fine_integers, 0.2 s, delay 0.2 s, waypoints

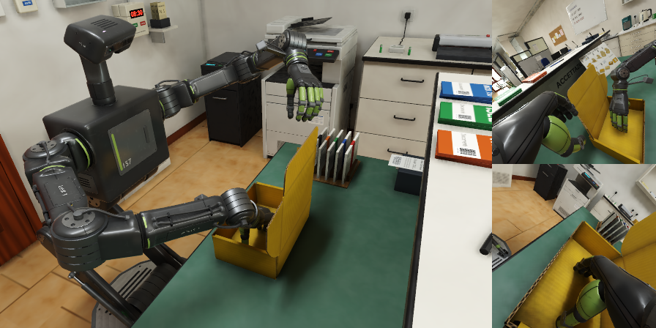R 489 -37 816, 1 2 -100, -3 100 2, 92, tips 15 -7 124, 21 99 125, 4 101 125, -13 100 122, -28 99 105. L 521 180 1087, 1 -37 -93, -72 64 -26, 40, tips 15 -19 124, 21 -73 125, 4 -75 125, -13 -74 122, -27 -76 109. Base. Camera 798 -637 1460, -40 75 -52, 89 44 -5
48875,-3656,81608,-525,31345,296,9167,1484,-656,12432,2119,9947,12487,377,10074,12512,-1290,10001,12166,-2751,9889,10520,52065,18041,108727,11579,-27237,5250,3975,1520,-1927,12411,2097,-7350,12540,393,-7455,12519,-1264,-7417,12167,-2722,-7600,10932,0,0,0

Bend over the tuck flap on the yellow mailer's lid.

48734,-3881,80700,-561,31441,-82,7730,1471,-317,12503,2117,9953,12484,380,9678,12671,-1286,10021,12162,-2780,9970,10490,52498,12674,111727,14979,-26973,4293,2198,1571,-2946,12313,2097,-6662,12490,394,-6959,12467,-1264,-7146,12166,-2721,-7358,10933,23,5,0
